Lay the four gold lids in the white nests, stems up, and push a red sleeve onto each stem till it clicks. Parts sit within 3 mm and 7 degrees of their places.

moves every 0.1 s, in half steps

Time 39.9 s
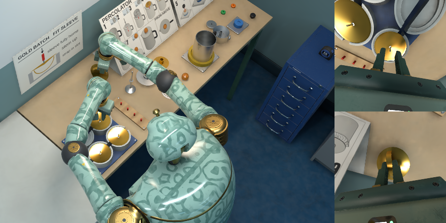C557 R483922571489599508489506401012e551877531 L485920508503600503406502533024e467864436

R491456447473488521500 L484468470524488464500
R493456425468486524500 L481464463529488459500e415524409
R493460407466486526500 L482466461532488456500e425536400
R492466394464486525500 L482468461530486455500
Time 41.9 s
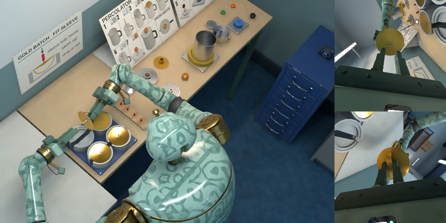C557 R477892489450534421550436441012e566909521 L465891476564500577451577541024e451905366

hold
L514500513498502502500
L527500528498504502500
L535498538
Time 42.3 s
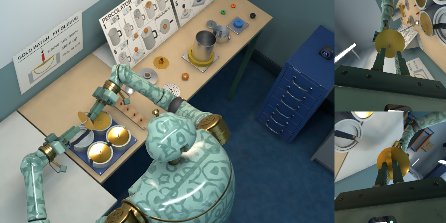C557 R477892489450534421550436441012e566909521 L468891479565501576451577541024e450905369

L537498538500502500500
L529498529
L517500518
L509500508
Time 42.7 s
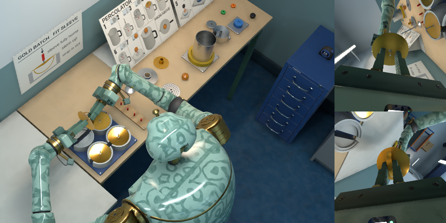C557 R477892489450534421550436441012e566909521 L474891486566501575451577542024e451906376

hold
hold
hold
L502500498500500500476
hold
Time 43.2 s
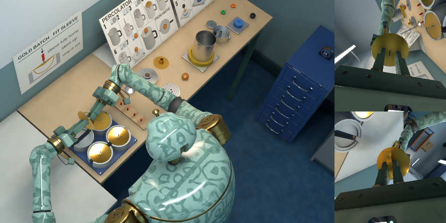C557 R477892489450534421550436441012e566909521 L474891486566501575451577542013e451907376

hold
hold
hold
L500498500
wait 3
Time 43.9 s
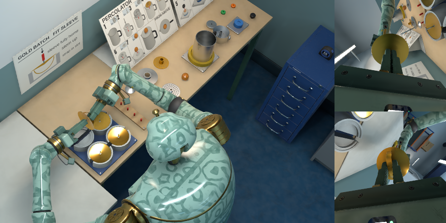C557 R477892489449534421550436441012e566909521 L474891486566501575452577542002e451907376

R502498498500500500514
hold
hold
R500500500
R506496509 L497500495497502504500
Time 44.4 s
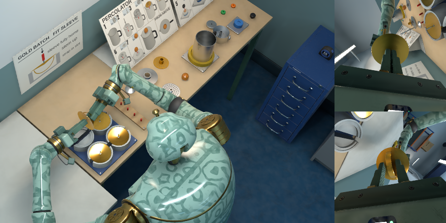C557 R477892489449534421550436441026e566909521 L474891486566501575451577542002e451906376

R519488526 L492500488496502507500
R523490536501504494500 L492504488493504513500
R518502530505510487500 L497508495490506518500
R516518532509520477500e529490516 L502514502486510526500
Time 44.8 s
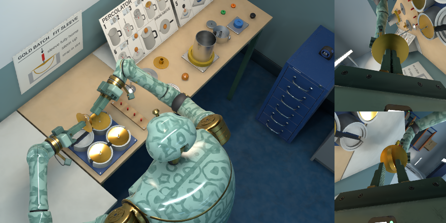C557 R481891495448537423545435439026e570906525 L472892485568511573446574540002e448902375

R522530541511530468500 L503522505480514535500
R527536549514536462500 L503526507475516542500
R528538551515538460500 L501526506474516546500
R528536551515538460500 L499526506474516546500
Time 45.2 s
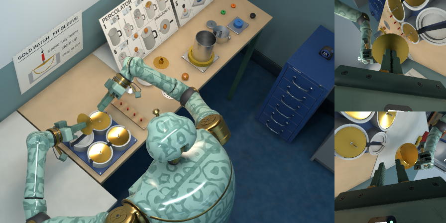C557 R486898505444559441509434425026e579901531 L473898486568542560430562536002e443891383

R530536551515538458500 L497526505474516546500
R532534550515538458500 L497526505474516546500
R532534550515536458500 L497524504474518546500
R532534550515536460500e505464517 L495524503474518546500
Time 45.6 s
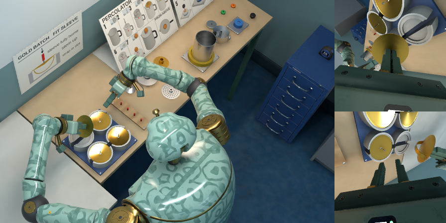C557 R492907516453581465468447422026e584892537 L472904487555573541417542535002e441879394

R534532550515538460500e499466514 L493522505474516546500
R536534551515538458500 L493522505474516544500
R536536551515538458500 L493522505474516544500
R537540549515538460500 L493524505474516546500
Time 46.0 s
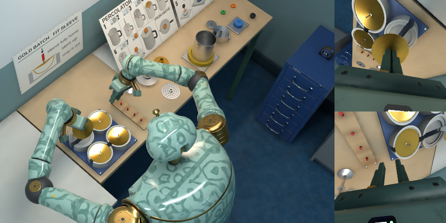C557 R500914528473595485434470431026e584884540 L470910488530593519411521540002e444868406

R537542547515536460500 L493530505474516546500
R534538542514532464500 L493530503480514539500
R526530532510526471500 L493524503484512529500
R517518518508516481500 L496514501490508518500
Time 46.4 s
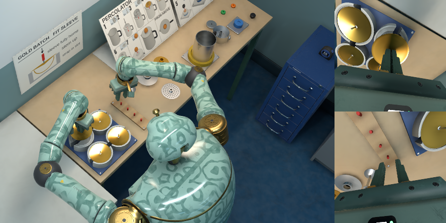C557 R507923537497600498415496448026e580879541 L468916489503600501412502548002e449862418

R507506508504506493500
R502498500 L500500498500500502500
hold
hold
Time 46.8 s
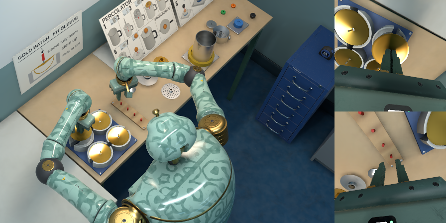C557 R508924538500600500413500450026e579879541 L467917489499600499413500549002e450862419

R499520496 L503506496498500502500
R499540494 L505516495
R499548496 L505528497498500502500
R498544498 L502534498
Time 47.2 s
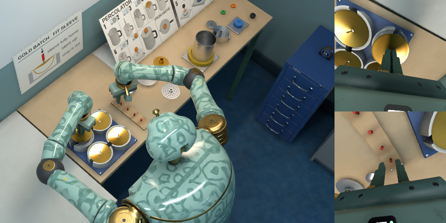C557 R507931537500600500413500450026e579883540 L468920488498600498413500549002e451864419

R501534496e500526492 L500536500
R500522498 L500532500
L500522498
L500512498
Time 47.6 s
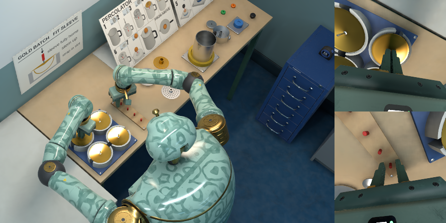C557 R507936537500600500413500450026e579887538 L468927489498600497413500549002e451868420

R502498498 L500506498
hold
hold
hold
R498500500
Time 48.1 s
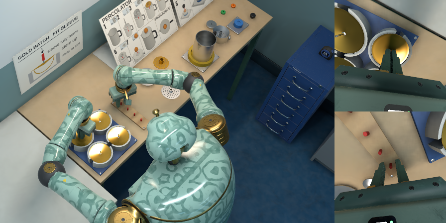C557 R507936537500600500413500450026e580887538 L468928488499600498413500549002e451869419

hold
R498498500
hold
hold
hold
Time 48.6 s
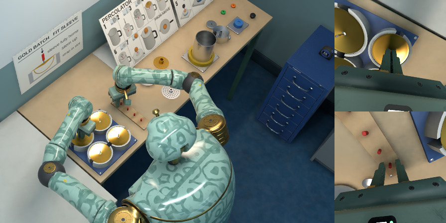C557 R507936537500600500413500450026e579887538 L468928488499600498413500549002e451869419

R500500500500500500474 L500500500500500500522
hold
hold
hold
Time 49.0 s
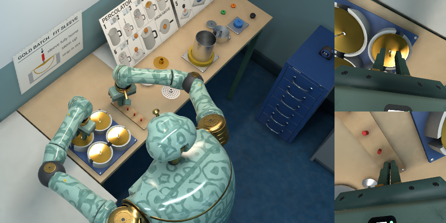C557 R507936537500600500413500450005e579887538 L468928489499600498413500549024e451869419

R500486498 L502486498
R500466498 L502462498
R499456496 L495450493
R494458491 L483456484
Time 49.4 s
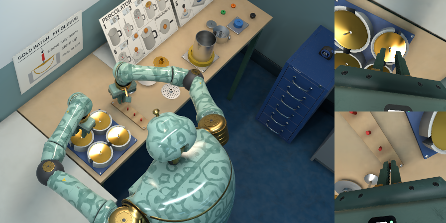C557 R507930536500600500413500450006e579883539 L467921488498600498413500549024e450865419

R483456476 L462464466
R470446457 L438466444
R457446440 L423464429
R449460430 L418462423
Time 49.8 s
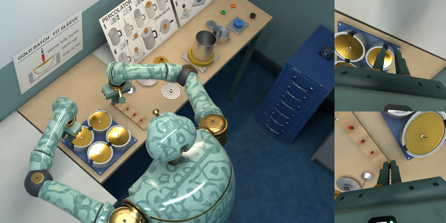C557 R499919526500600500413500450006e571877540 L453913475498600498413500549024e443860407

R444476425e431486479 L416464421
R443490423e428496473 L416466423
R449498430e436498472 L427468431
R462498447e454502476 L444476447
